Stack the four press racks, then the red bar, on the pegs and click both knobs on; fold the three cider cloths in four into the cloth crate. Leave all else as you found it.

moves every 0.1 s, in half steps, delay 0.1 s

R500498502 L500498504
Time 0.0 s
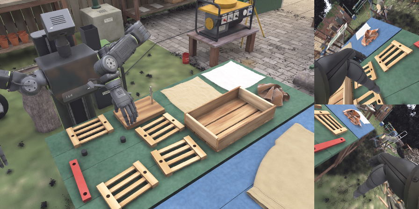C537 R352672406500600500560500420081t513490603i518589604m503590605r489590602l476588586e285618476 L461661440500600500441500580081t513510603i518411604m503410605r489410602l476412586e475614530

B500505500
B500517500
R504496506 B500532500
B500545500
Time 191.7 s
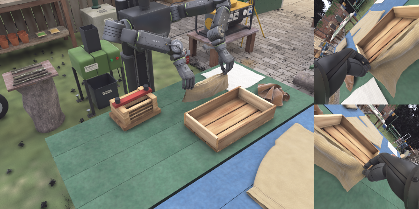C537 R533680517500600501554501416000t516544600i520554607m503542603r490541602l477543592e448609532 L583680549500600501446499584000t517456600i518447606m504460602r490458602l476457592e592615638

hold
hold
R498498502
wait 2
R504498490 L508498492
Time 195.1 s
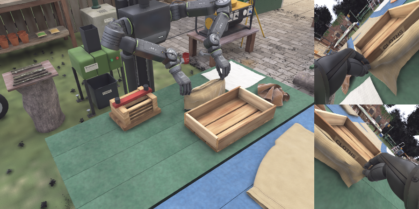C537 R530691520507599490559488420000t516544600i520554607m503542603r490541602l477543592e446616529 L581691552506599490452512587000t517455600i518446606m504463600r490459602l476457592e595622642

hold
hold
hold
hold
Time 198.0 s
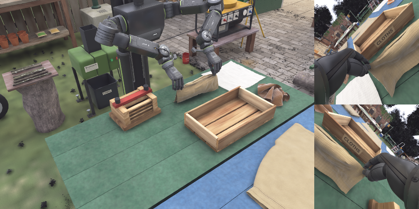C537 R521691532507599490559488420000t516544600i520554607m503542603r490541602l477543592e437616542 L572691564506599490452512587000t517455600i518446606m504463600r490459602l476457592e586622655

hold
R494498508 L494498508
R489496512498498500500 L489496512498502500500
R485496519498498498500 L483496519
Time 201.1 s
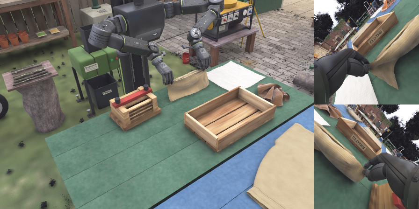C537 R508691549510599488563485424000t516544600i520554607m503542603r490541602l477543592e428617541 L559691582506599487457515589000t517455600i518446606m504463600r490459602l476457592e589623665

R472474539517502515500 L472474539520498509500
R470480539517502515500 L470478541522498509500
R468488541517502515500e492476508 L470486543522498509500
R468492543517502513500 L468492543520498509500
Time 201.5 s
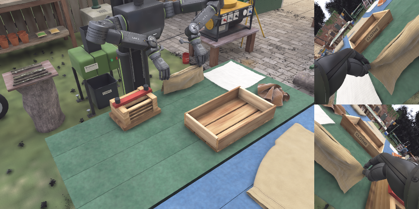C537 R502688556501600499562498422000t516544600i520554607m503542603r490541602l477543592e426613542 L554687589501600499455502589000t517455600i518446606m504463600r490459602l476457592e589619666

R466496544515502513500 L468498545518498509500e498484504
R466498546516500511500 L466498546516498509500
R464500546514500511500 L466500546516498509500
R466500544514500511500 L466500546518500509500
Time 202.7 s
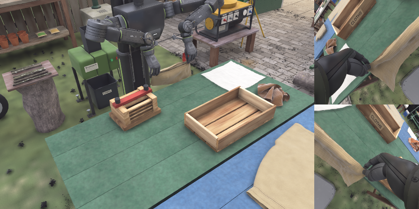C537 R488693575483596522558528424000t516544600i520554607m503542603r490541602l477543592e426612542 L539693608488596524455473585000t517454600i518446606m504463600r490459602l476457592e588618665

L494514508504500502500
hold
hold
hold
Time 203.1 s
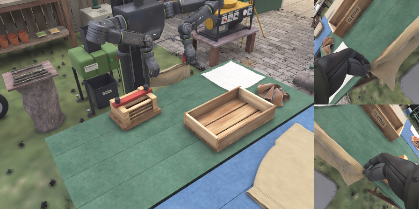C537 R487695576482596523558529424000t516544600i520554607m503542603r490541602l477543592e427614542 L539695609487596526456471585000t517454600i518446606m504463600r490459602l476457592e588619664

hold
hold
hold
hold
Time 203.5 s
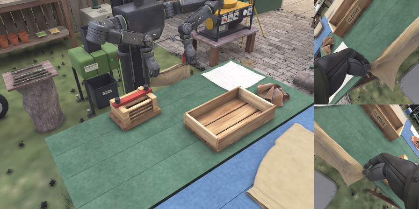C537 R487695576482596523558529424000t516544600i520554607m503542603r490541602l477543592e427614542 L539695609487596526456471585000t517454600i518446606m504463600r490459602l476457592e588619664

hold
hold
R502504496 L504504496
R507508488 L509508488
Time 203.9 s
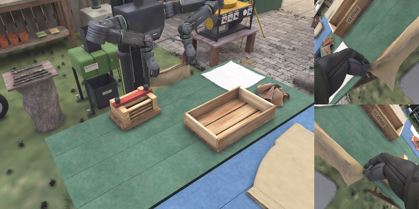C537 R487695576482596523558529424000t516544600i520554607m503542603r490541602l477543592e427614542 L539695609487596526456471585000t517454600i518446606m504463600r490459602l476457592e588619664

R515514479502502500500 L517514479502498500500
R521516471 L521518471
R524518467 L524520467
R524518467500502502500 L524518465
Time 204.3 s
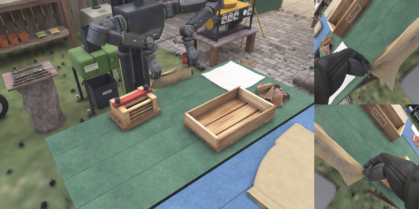C537 R491698571482595524558530424000t516544600i520554607m503542603r490541602l477543592e427616541 L542698604486595527455470584000t517454600i518446606m504463600r490459602l476457592e588620662

R524518467 L526518465500498500500
R524518465502502502500e516506499 L526518467
R526518465502502500500e514506499 L526518467502498502500
R526518465502502500500e516508499 L526516467502498502500e495504480
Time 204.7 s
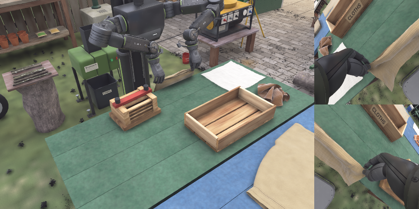C537 R495701565481595525556532424000t516544600i520554607m503542603r490541602l477543592e430617541 L547701598485595527454469583000t517454600i518446606m504463600r490459602l476457592e588622660

R526518465e516510499 L526516465e495504478
R526516465500502500500 L528516465500498500500e495504480
R526516465502502500500 L526518465502498500500
R526516465502504500500 L526516465502496500500
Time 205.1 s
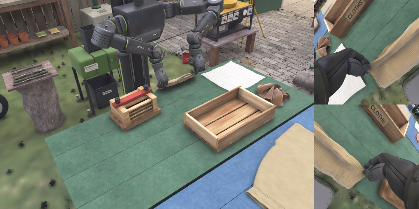C537 R500704559481595526555532423000t516544600i520554607m503542603r490541602l477543592e433619541 L552704592484594529454467582000t517454600i518446606m504463600r490459602l476457592e587623656

R526516465 L526516465
R526514463500502500500 L526514465
R526514463500502502500 L528514465500498500500
R526512463502502502500 L528512465502498502500
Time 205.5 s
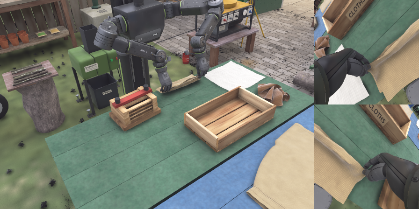C537 R505707552481594528554534423000t516544600i520554607m503542603r490541602l477543592e436621540 L556707586483594529453466581000t517454600i518446606m504463600r490459602l476457592e586625652

R526512465 L526512465
R526512465502504500500 L526512463502496502500
R526512465e524510501 L528512463
R526510463e530508503 L528512463
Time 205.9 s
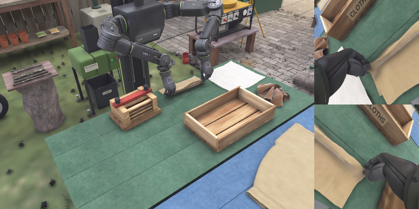C537 R510709546480594529552535423000t516544600i520554607m503542603r490541602l477543592e440623541 L561709579481593531452464580000t517454600i518446606m504463600r490459602l476457592e585628648

R526510463502502500500 L528510465500498500500e487512469
R526510463502502502500 L526510465502498500500e485508469
R528510463502504502500 L526508465502496500500
R528510463 L528510463
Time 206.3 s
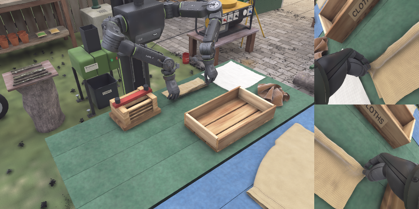C537 R514711539480593531551537422000t516544600i520554607m503542603r490541602l477543592e444625541 L566711573481593532451463579000t517454600i518446606m504463600r490459602l476457592e582629644

R528508463502502500500 L528508463502498500500
R526506463 L528506463502498502500
R526506463502500500500 L526506463
R526506463502500502500 L528506463502500502500
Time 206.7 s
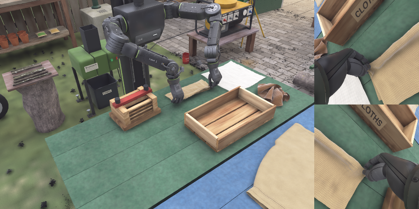C537 R519713533479592532550538422000t516544600i520554607m503542603r490541602l477543592e449628542 L571713566479592533450461578000t517454600i518446606m504463600r490459602l476457592e580633639

R526504467502500502500 L526506467
R521504471502502502500 L523504471502500500500
R517502479 L517502479502500500500
R511500484 L511500484
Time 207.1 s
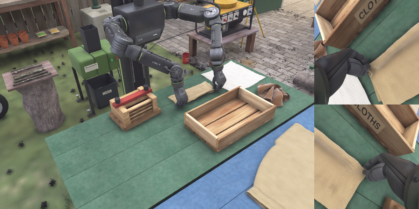C537 R524714527478591534549540423000t516544600i520554607m503542603r490541602l477543592e453632543 L575714560478591534451460577000t517454600i518446606m504463600r490459602l476457592e577636634

R504500490500500500500
L502500498
hold
R500498502
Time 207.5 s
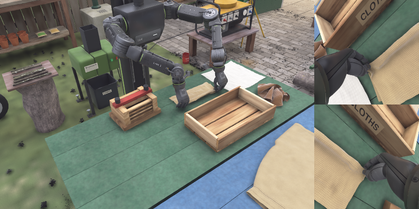C537 R525714526478591534549541423000t516544600i520554607m503542603r490541602l477543592e454633543 L576714559478591534451459577000t517454600i518446606m504463600r490459602l476457592e576637633

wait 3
Rt505534470i496465482m501490494 Lt504468471i498535482m500504498r500499500l500499500
Rt501519488i497475490m501496498r500503500l500503500 Lt500483489i498525491m500499501r500497500l500497500
Rt497497501i498488497m500503501r500506500l499505500 L500498502t496505502i499512497m499492504r500494500l500494500
Rt497487504i499493498m500506502r500506500l500506500 Lt495514505i499507499m500489505r500494500l500494500
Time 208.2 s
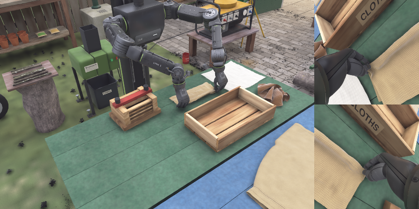C537 R525714526478591534549541423000t517543601i518555607m504542603r490543602l476545592e454633543 L576714559478591534451460577000t518456600i519446607m504462601r490456602l476455591e576637633

Rt495485504i499492498m500506502 Lt494516505i498507498m499488505
Rt494485504i499491498m500507502r500502500l501503500 Lt493517504i499508497m499489504
R498496502t495486502i499497498m500509501r500504500l501505500 L498498502t493517502i499503498m500487503r500496500l500496500
Rt499494500i500502499m500505500r500504500 Lt498507500i500498499m500495500
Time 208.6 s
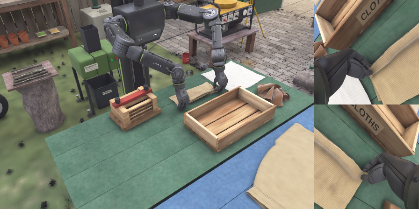C537 R525714526478591534549541423008t512527605i518546605m503550605r490548602l477550592e454633543 L576714559478591534451459577009t511473605i517454604m503449606r490452602l476450591e576637633

R500496500i500507500m500504500r500506500l500505500 L498496500t501502500i500494501r500495500l500495500
R500496500t501500499i500507501m500502500r500505500l500505500 L500494500t502499500i501493501m500499499r500495500l500495500
R500496500498500498500t501498500i500507501m500504500r500506500l500505500 L500494500498500500500t502502500i500493501m500497500r500494500l501494500
R500496500t501496500i500506500m500504500r500505500l500505500 Lt501504499i500494500m500496499r500494500l501495500
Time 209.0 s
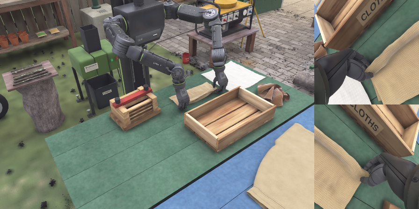C537 R525713526478592534549540423017t512524604i518554605m503554605r490555602l477556592e454633543 L576713559478591534451460577017t512476605i518446605m503446606r490446602l477444592e576637633

R500494500496500498500t501496500i500505500m500504500r500505500l500505500 L500496500496500498500t500503500m500497500r500497500
R500494500t500494500i500506500m500505500r500505500l500506500 L500494500t500505500i500494500m500495500r500495500l500495500
R500492498496500498500t500496500i500504500l500504500 L502492498496500496500t500503500i500496500r500497500
R502488496494500496500t500494500i500505500m500506500r500505500l500505500 L504488496494500496500t500506500i500494500m500494500r500494500l500494500
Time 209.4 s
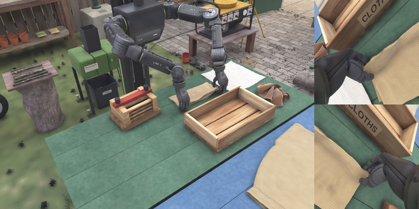C537 R525713525479592532550538422029t512519604i518561605m503560605r490561602l477563592e454632543 L576713558480592532451462578028t513481605i517440605m503440606r490440602l477438592e576636634

R504476492490498494500t500496500m500504500e500484500 L506476494490500494500t500503500i500498500m500497500r500497500l500497500
R504460490486498491500t500496500i500504500m500504500r500504500l500504500e494470500 L510460494486500491500t500505500i500496500m500495500r500495500l500495500
R502450492484496489500t500497500i500503500m500503500r500503500l500503500 L508450496484504491500i500497500l500497500
R498444496483492487500 L506446500482508491500t500503500i500497500r500497500l500497500e515464527
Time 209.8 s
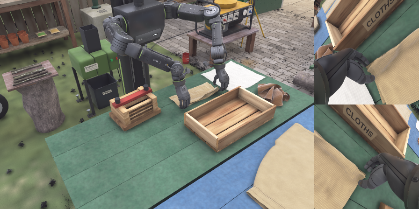C537 R526707523483595526552530420038t512514604i518565605m503565605r489565602l477567592e452627543 L578707557484595526449469581038t512486605i517436605m503435606r489435602l477433592e578632636

R494446500483488487500t500498500i500502500m500502500r500502500l500502500 L502446506481512489500t500503500i500497500m500498500r500498500l500498500e517460531
R492446506483486487500t500498500 L498444508479514489500
R490448508483486487500i500502500m500501500r500502500 L495448512481514489500r500498500
R489452512485488487500i500501500m500501500 L493452514482512491500m500499500l500499500
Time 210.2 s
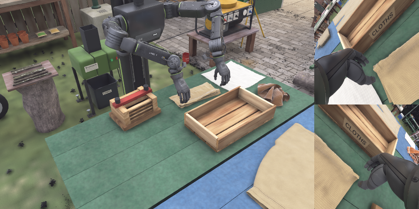C537 R525698523489598514560518422042t512512604i518567605m503567605r489567602l477569592e446621542 L579698557492598515454483587042t512488605i517433605m503433606r489433602l477431592e581625642

R490460510486490489500t500499500l500501499 L493460514486510493500t500501500
R490470510490492494500 L493468512490508496500
R492480508494496496500 L494480508494504496500
L496488506496502498500
